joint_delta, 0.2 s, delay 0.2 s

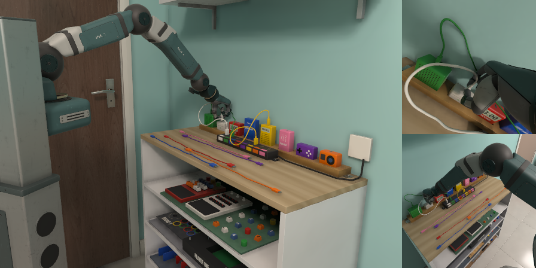R joints 25 61 74 -2 12, 748 -290 70, 23 3 -97, 81 -55 18, 2, tips 18 34 107, 19 57 109, 7 45 63. Torso joints 712. Base. Camera -671 -816 376, 89 39 -24, 41 -91 1

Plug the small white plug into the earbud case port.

R501512495498500499t504528480i506475479m500500500 B500500500
